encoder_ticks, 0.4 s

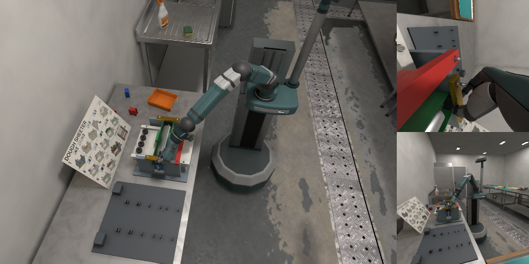R joints 43 45 76 3 -58, 607 -532 176, 0 -70 -72, 100 0 0, 10, tips 15 28 124, 15 63 125, 6 44 73. Torso joints 645. Base. Camera 1241 -261 1305, -59 -7 -80, -14 99 2
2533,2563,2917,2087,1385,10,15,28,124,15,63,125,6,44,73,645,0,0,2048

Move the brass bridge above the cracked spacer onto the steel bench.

2533,2543,2910,2113,1385,0,16,44,119,18,46,120,6,44,69,646,0,0,2048
